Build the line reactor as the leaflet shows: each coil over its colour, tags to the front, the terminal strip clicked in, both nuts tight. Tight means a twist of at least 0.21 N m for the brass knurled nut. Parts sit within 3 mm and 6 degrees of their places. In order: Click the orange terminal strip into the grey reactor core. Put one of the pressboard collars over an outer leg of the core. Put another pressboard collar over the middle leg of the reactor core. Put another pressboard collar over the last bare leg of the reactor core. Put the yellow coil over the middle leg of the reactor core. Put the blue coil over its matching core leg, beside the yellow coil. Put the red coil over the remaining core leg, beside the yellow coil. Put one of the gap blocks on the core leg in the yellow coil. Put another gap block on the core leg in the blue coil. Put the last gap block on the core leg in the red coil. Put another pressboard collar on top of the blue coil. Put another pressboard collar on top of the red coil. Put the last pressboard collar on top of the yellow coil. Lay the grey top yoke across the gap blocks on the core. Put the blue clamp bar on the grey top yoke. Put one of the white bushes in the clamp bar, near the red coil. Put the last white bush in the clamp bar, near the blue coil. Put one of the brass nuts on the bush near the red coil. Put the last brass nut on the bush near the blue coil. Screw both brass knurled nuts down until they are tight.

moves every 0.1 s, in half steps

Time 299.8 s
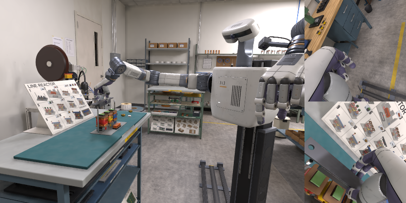C510 R430545514506598518402503518022t514529624i523566625m505566625r490543555l478542551e501515567 L566523353500600500587500550045t515494624i515412626m507456574r490460566l479461560e664507355

hold
hold
hold
hold
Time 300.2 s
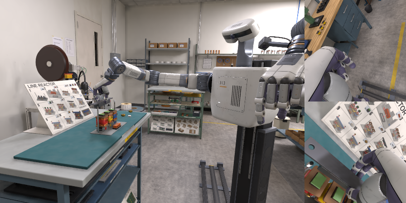C510 R430546514506598518402503518022t514529624i523566625m505566625r490543555l478542551e500515566 L566523353500600500587500550045t515494624i515412626m507456574r490460566l479461560e664507355

hold
hold
R513494506500500503500
R523496513500502503500
R531498516500504503500
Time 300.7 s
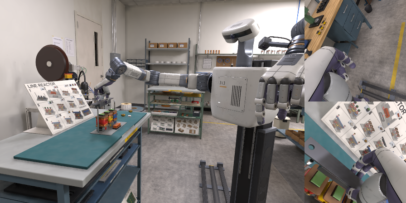C510 R432546514505598518402502518022t514529624i523566625m505566625r490543555l478542551e501515568 L566523353500600500587500550045t515494624i515412626m507456574r490460566l479461560e664507355

R529500515500506503500
R519500509
hold
R503496500
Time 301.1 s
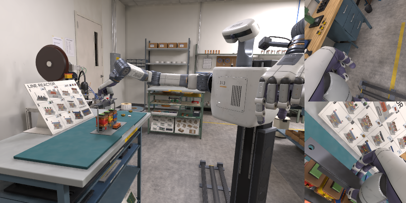C510 R435547517504598518402500521022t514529624i523566625m505566625r490543555l478542551e503516572 L566523353500600500587500550045t515494624i515412626m507456574r490460566l479461560e664507355

hold
hold
hold
R501500498
R501506498
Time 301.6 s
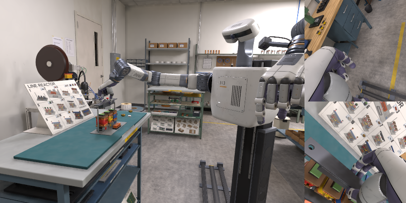C510 R435547517504598518402501520022t514529624i523566625m505566625r490543555l478542551e503516572 L566523353500600500587500550045t515494624i515412626m507456574r490460566l479461560e664507355

R501508498501502498500
R503502500
hold
R501494498
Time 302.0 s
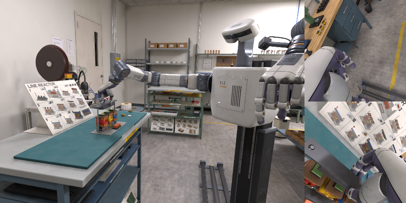C510 R435550517505598518402501521022t514529624i523566625m505566626r490543555l478542551e503517572 L566523353500600500587500550045t515494624i515412626m507456574r490460566l479461560e664507355

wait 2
R503496500
R503500500t501535484m501480490
R503504500
R501504498
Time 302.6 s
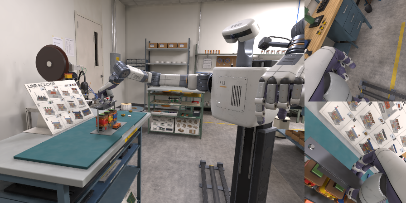C510 R435551517505598518402501521022t514529624i523566625m507566625r490543555l478542551e503517572 L566523353500600500587500550045t515494624i515412626m507456574r490460566l479461560e664507355

R503506497
R503506497t501535484m498481491
R503506497
R501506498
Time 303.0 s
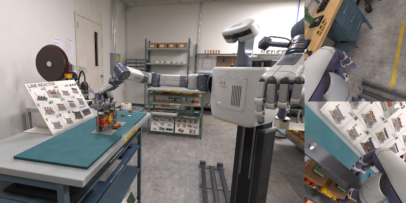C510 R435553517505598518402501522022t514529624i523566625m507566626r490543555l478542551e503518572 L566523353500600500587500550045t515494624i515412626m507456574r490460566l479461560e664507355

R501504498
R501504498
R501504498
R501506498
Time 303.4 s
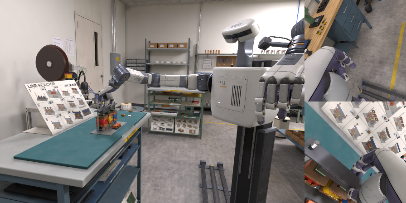C510 R435555517505598518402501522022t514529624i523566625m507566626r490543555l478542551e503519572 L566523353500600500587500550045t515494624i515412626m507456574r490460566l479461560e664507355

R503504500
hold
Rt503535484
hold
hold
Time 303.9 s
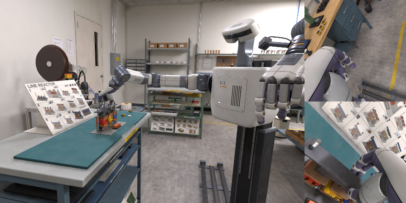C510 R435556517505598518402501522022t514529624i523566625m507566625r490543555l478542551e503519572 L567523353500600500587500550045t515494624i515412626m507456574r490460566l479461560e664507355

R501502498t501519494i499490497m499490496
Rt499500500i500499500m500499500
Rt500498500i500502500m500502500
Rt500497500i500504500m500504500
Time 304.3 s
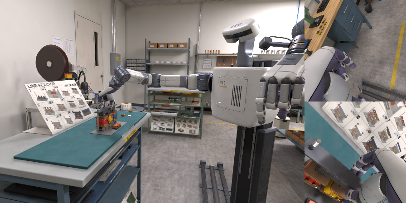C510 R435556517505598518402501521027t514527624i523568625m506568626r490543555l478542551e503519572 L567523353500600500587500550045t515494624i515412626m507456574r490460566l479461560e664507355

Rt500489500i500510500m500510500r500499502l500499501
Rt501487500i500514500m500513500r500498506l501498505
Rt501491500i500507500m500507500r500499504l501499504
Rr500497504l501498504
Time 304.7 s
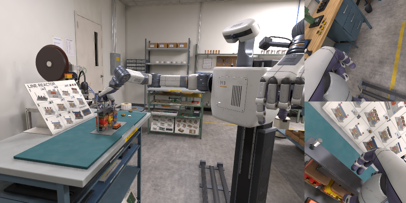C510 R435556517505598518402501521050t515515624i523580625m506579626r490541560l478540555e503519572 L567523353500600500587500550045t515494624i515412626m507456574r490460566l479461560e664507355

Rr500498504l501499504
hold
Rt500501500l500500503
Rr500500502
R500484500r500501502
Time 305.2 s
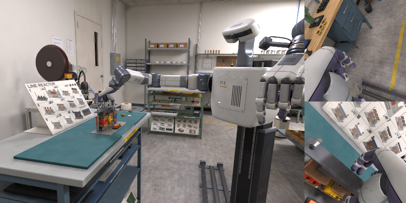C510 R435556517505598518402501521049t515515624i523579625m506579626r490539565l478539559e503519572 L567523353500600500587500550045t515494624i515412626m507456574r490460566l479461560e664507355

R500456500
R488436516499500502500e503474503
R469432542
R446456570499500502500
